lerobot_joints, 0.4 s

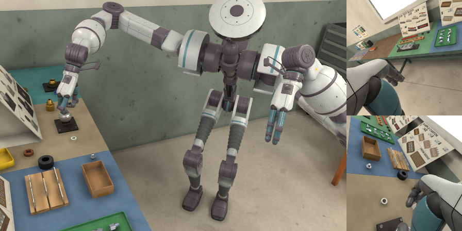R joints 72 106 -41 114 90 -45 12, 605 -597 905, 0 -6 -100, 100 9 -1, 23, tips 24 28 134, 25 89 135, 9 54 93. L joints 104 52 -28 129 68 -115 53, 619 256 1081, 0 0 -100, -100 0 0, 119, tips 21 14 152, 30 -130 154, 6 -130 154. Torso joints 280. Base. Camera 1646 207 1675, -82 -25 -52, -34 94 8
{"right_j1.pos": 71.7, "right_j2.pos": 106.0, "right_j3.pos": -40.8, "right_j4.pos": 113.7, "right_j5.pos": 89.8, "right_j6.pos": -45.5, "right_j7.pos": 11.8, "right_grip.pos": 20, "right_thumb_x.pos": 24.4, "right_thumb_y.pos": 27.7, "right_thumb_z.pos": 133.6, "right_index_x.pos": 24.9, "right_index_y.pos": 88.6, "right_index_z.pos": 135.0, "right_middle_x.pos": 8.6, "right_middle_y.pos": 54.4, "right_middle_z.pos": 92.8, "left_j1.pos": 103.8, "left_j2.pos": 52.4, "left_j3.pos": -28.4, "left_j4.pos": 128.9, "left_j5.pos": 68.5, "left_j6.pos": -115.3, "left_j7.pos": 53.0, "left_grip.pos": 100, "left_thumb_x.pos": 21.4, "left_thumb_y.pos": 13.5, "left_thumb_z.pos": 151.9, "left_index_x.pos": 29.9, "left_index_y.pos": -129.6, "left_index_z.pos": 153.6, "left_middle_x.pos": 5.8, "left_middle_y.pos": -130.1, "left_middle_z.pos": 154.5, "t1.pos": 279.6, "forward.pos": 0.0, "left.pos": 0.0, "turn_left.pos": 0.0}

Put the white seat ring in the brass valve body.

{"right_j1.pos": 68.1, "right_j2.pos": 93.4, "right_j3.pos": -33.0, "right_j4.pos": 113.7, "right_j5.pos": 76.9, "right_j6.pos": -53.8, "right_j7.pos": 24.2, "right_grip.pos": 19, "right_thumb_x.pos": 24.5, "right_thumb_y.pos": 28.0, "right_thumb_z.pos": 133.6, "right_index_x.pos": 24.6, "right_index_y.pos": 88.7, "right_index_z.pos": 135.0, "right_middle_x.pos": 8.6, "right_middle_y.pos": 54.4, "right_middle_z.pos": 92.2, "left_j1.pos": 103.7, "left_j2.pos": 52.5, "left_j3.pos": -28.3, "left_j4.pos": 129.0, "left_j5.pos": 68.6, "left_j6.pos": -115.2, "left_j7.pos": 53.1, "left_grip.pos": 100, "left_thumb_x.pos": 21.4, "left_thumb_y.pos": 13.5, "left_thumb_z.pos": 151.9, "left_index_x.pos": 29.9, "left_index_y.pos": -129.6, "left_index_z.pos": 153.6, "left_middle_x.pos": 5.8, "left_middle_y.pos": -130.1, "left_middle_z.pos": 154.5, "t1.pos": 279.7, "forward.pos": 0.0, "left.pos": -0.1, "turn_left.pos": 0.0}
